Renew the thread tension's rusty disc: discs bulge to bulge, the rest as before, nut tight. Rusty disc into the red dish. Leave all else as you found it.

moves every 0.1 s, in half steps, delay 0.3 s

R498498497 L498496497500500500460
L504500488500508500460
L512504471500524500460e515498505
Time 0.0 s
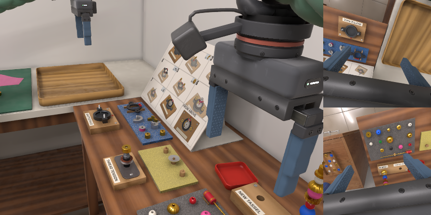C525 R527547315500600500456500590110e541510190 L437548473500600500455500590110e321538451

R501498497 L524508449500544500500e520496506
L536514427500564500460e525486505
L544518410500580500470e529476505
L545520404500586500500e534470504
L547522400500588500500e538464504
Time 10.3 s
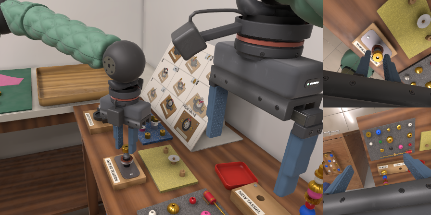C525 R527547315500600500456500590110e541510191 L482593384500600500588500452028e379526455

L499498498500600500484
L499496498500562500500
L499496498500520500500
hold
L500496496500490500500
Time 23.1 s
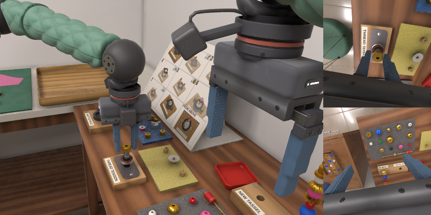C525 R527547315500600500456500590110e541510191 L482592384500600500598500522028e378525455

L499496498500608500500e509516503
L499498498500608500500
L499496498500610500500e513516501
L498498497500612500500e510512501
L498496497500608500500
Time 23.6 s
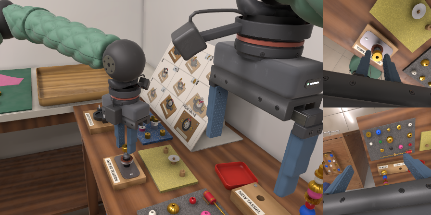C525 R527547315500600500455500590110e541510191 L482592384500600500570500429028e379529456

L498496497500580500500
L499496498500536500500
L499498498500508500500
hold
L501496497500500500485
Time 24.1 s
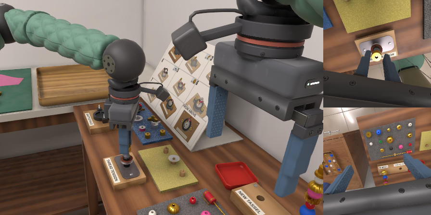C525 R527547315500600500456500590110e541510191 L482592384500600500490500401028e379532457

hold
hold
hold
hold
L497496495500470500500e508492497
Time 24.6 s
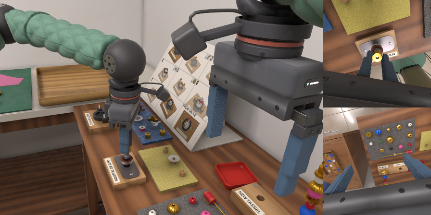C525 R527547315500600500455500590110e541510191 L482592384500600500489500401021e379533457

L497496495500428500500
L497496495500398500500e507486496
L498496497500390500500
L498496497500390500500e509490496
L498496497500390500500
L498496497500388500500e511490495
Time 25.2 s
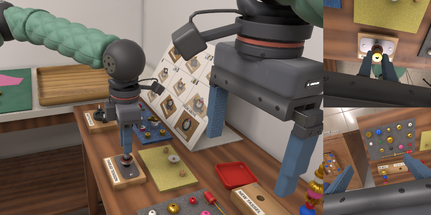C525 R527547315500600500456500590110e541510191 L482592384500600500542500409021e379530456

L498496497500390500500e508486495
L498496497500386500500
L498496497500388500500e509490496
L498496497500388500500e508482495
L498496497500390500500
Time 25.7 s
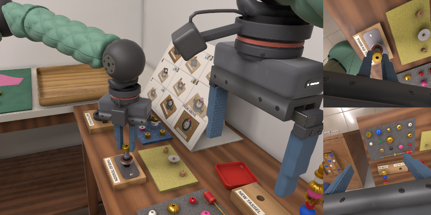C525 R527547315500600500456500590110e541510191 L482592384500600500599500487021e379527455

L495496496500390500500e508486495
L495496496500390500500
L495496496498390501500e508486495
L495496496498390501500
L495496496498390501500e510484493
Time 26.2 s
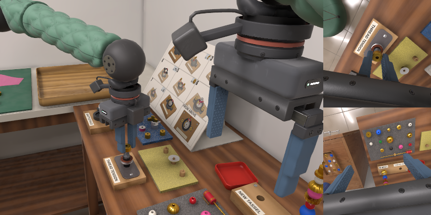C525 R527547315500600500456500590110e541510191 L482592384501600500562499578021e378523454

L495496496498390501500
L497496495498390501500e512484492
L497496495499388503500
L497496495499388503500e512482492
L497496495500388500500
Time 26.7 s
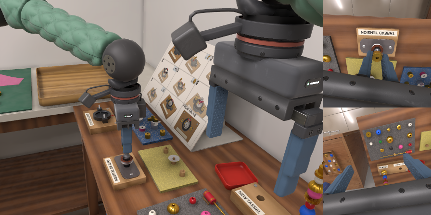C525 R527547315500600500456500590110e541510191 L482592384501600500466500594021e378519453

L497496495500390500500e509480492
L497496495500390500500
L497496495500394500500e512482492
L497496495498400501500e509480492
L497496495498418501500
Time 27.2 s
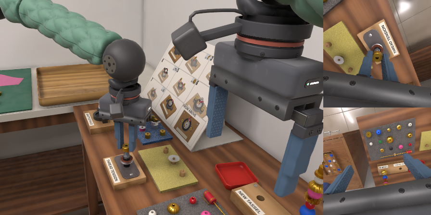C525 R527547315500600500455500590110e541510191 L482592384500600500402500521021e378514451

L497496495500444500500
L497496495500466500510
L497496495500486500507
hold
hold
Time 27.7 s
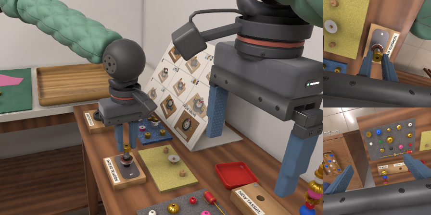C525 R527547315500600500456500590110e541510191 L482592384500600500413500450021e378510450

L499496498500520500500
L501498497500562500500e512512504
L501498497500596500500
L499498498500608500500e512522507
L499498498500610500500
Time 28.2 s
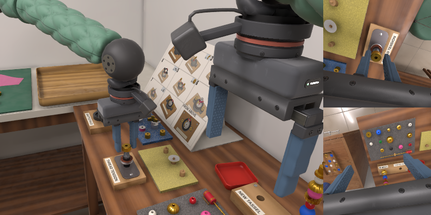C525 R527547315500600500456500590110e541510191 L482592384500600500409500458028e377510450

L499496498500610500500e513520506
L498496497501610502500
L498496497500608500500e512518504
L501498497500608500500
L499498498500612500500e512520504
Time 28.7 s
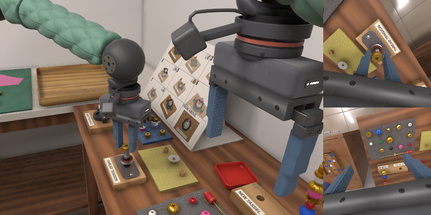C525 R527547315500600500455500590110e541510191 L482592384500600500411500545028e378515452

L499498498500608500500
L499496498500610500500e512518504
L499496498502610499500
L498498497502608499500e512518504
L500498496500608500500e511512502
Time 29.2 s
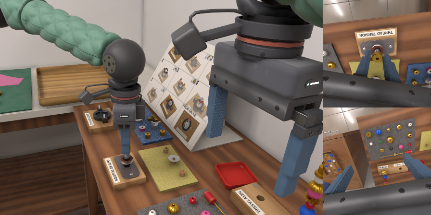C525 R527547315500600500456500590110e541510191 L482592384500600499501501600028e378520453

L501496497500610500500
L499496498500612500500e511516502
L499496498500610500500
L498498497502610499500e511514502
L498498497502610499500
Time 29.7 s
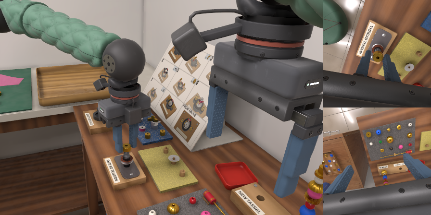C525 R527547315500600500456500590110e541510191 L482592384500600500586500551028e378524455

L501496497500610500500e509514503
L501498497500610500500
L499498498500608500500e511516502
L499496498500610500500
L499496498502612499500e510510501
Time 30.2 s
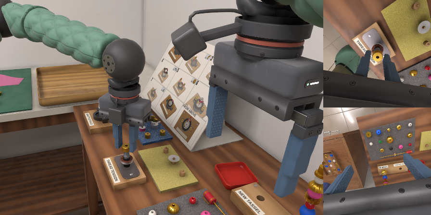C525 R527547315500600500456500590110e541510191 L482592384500600500589500454028e379528456

L498498497502608499500
L498496497500602500485
L499496498500564500500
L499498498
hold
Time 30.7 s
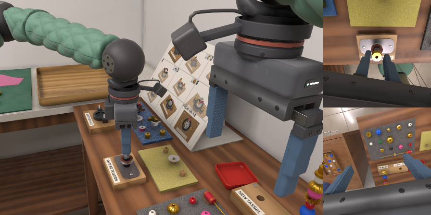C525 R527547315500600500455500590110e541510191 L482592384500600500508500400028e379531456

L500498496500492500500e511496498
L500498496500454500500e509488496
L500496496500414500500
L500496496500392500500
L500496496500388500500e508490497
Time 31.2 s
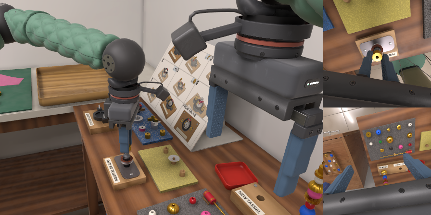C525 R527547315500600500455500590110e541510191 L482592384500600500494500400021e379532457

L498496497500386500500
L498496497500390500500e507486496
L498496497500392500500
L498496497500390500500e507484496
L498496497500390500500
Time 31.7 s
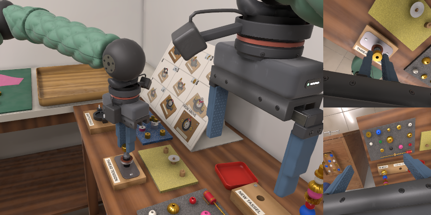C525 R527547315500600500456500590110e541510191 L482592384500600500580500440021e379529456

L498496497500390500500e509488496
L498496497500390500500
L496496498500390500500e508486495
L496496498500388500500
L495496496500390500500e508484495
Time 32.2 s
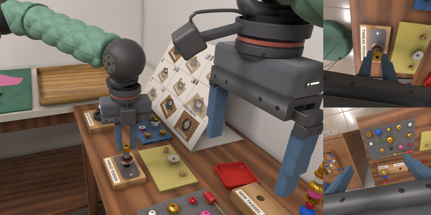C525 R527547315500600500456500590110e541510191 L482592384500600500593500536021e379525455

L495496496498390501500
L495496496498390501500e510484493
L495496496499390503500
L495494496499390503500e512482492
L497494495498390501500
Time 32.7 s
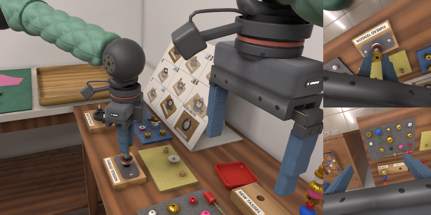C525 R527547315500600500455500590110e541509191 L483592384501600500518500598021e378521454

L497494495500390500500e509480492
L497494495500388500500
L497494495500392500500e509480492
L497494495498392501500
L497494495498392501500e511480491
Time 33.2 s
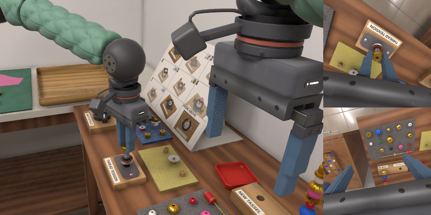C525 R527547315500600500455500590110e541510191 L482592384500600500425500566021e378516452

L497496495500390500500
L497496495500390500490e511478491
L497496495500418500500
L497496495498462501500
hold
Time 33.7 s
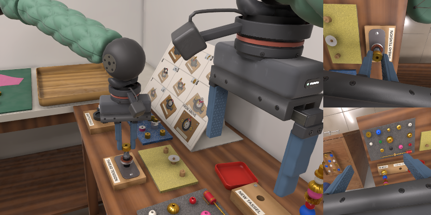C525 R527547315500600500456500590110e541510191 L482592384500600500402500482021e378511450

hold
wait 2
L497486495
L500478496500504500500
L512472497500514500500
L527474501500526500500
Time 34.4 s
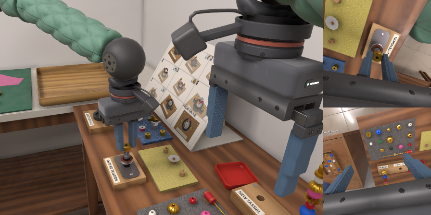C525 R527547315500600500456500590110e541510191 L482592384500600500415500447021e377509450

L537482502500532500500
L540490503502536499500e544496491
L540496503502538499500e547498491
L540500503500538500500e546504494
L540512503500536500500
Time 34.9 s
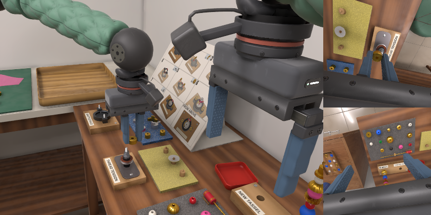C525 R527547315500600500456500590110e541510191 L487586384500600499408500461021e381508449

L540526503500536500500
L533550503500530500500
L523570502502522499500e544532502
L512572500502512499500e537530502
L503556498e528526503
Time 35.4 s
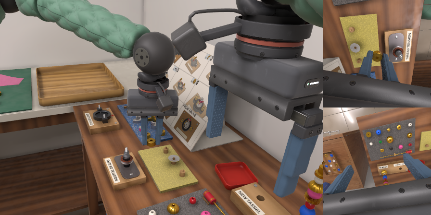C525 R527547315500600500455500590110e541510191 L498589386499600500400499495021e391509447

L499538498e521520503
L498522497e517514501
L498510497e514512500
L499502498500500500513e512508500
Le512508500
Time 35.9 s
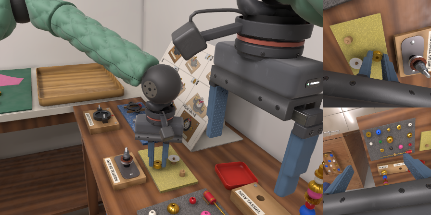C525 R527547315500600500455500590110e541509191 L502606386500600500400500505021e397515448

hold
hold
hold
hold
hold
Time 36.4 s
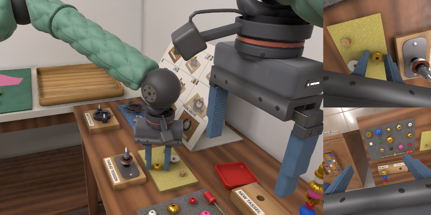C525 R527547315500600500456500590110e541510191 L502608386500600500400500505034e398516448

L499484498
L499470498
L496444498e497484495
L491424497500500500494e488474493
L475416495e476476496
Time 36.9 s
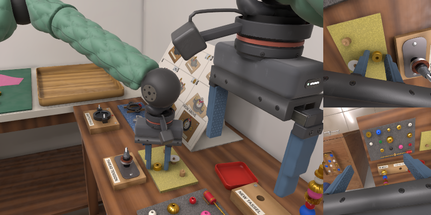C525 R527547315500600500455500590110e541510191 L502607386500600500400500505034e397516448

L457426492e463484502
L434456490e451496508
L420486490e444508513
L432514491e459518514
L455530493e482522512
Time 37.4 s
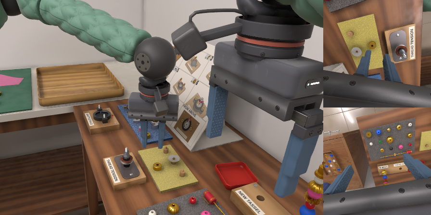C525 R527547315500600500455500590110e541510191 L497589386500600500400500505028e389510448

L478536495e503518508
L492538495e513516506
L498534497e518514502
L499528498
L499512498
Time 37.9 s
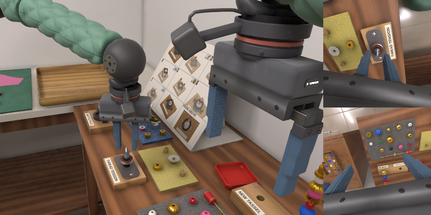C525 R527547315500600500456500590110e541510191 L482592384500600500400500505028e378513451

hold
hold
L501498497500500500485
hold
hold
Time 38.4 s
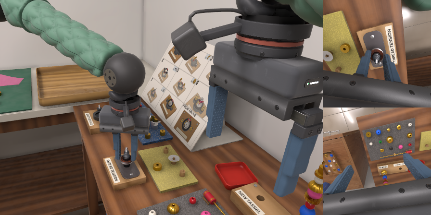C525 R527547315500600500455500590110e541510191 L482599384500600500400500505028e379516452

hold
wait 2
L498498497500500500493
L498498497500500500504
hold
hold
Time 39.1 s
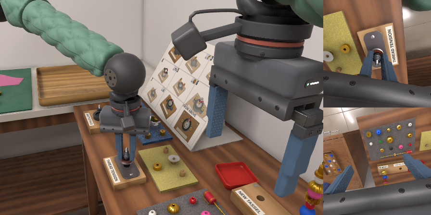C525 R527547315500600500456500590110e541510191 L482599384500600500400500505018e380516452

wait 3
L499482498
L499464498
L499448498
L502444499e500478493
L518450512
L536464529
L555490545
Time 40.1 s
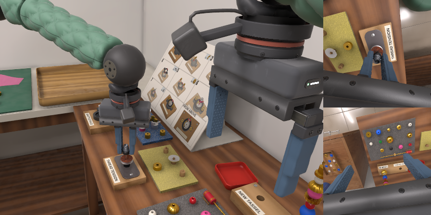C525 R527547315500600500455500590110e541510191 L482595384500600500400500505018e378514451

L563516552e544510498
L550548541e546520501
L530566524e540526503
L514564510e529524505
L503546501
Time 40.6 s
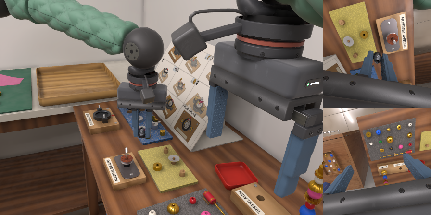C525 R527547315500600500456500590110e541510191 L493588393499600499400499505018e382513450

L498522497
L498506497
hold
hold
L501506497
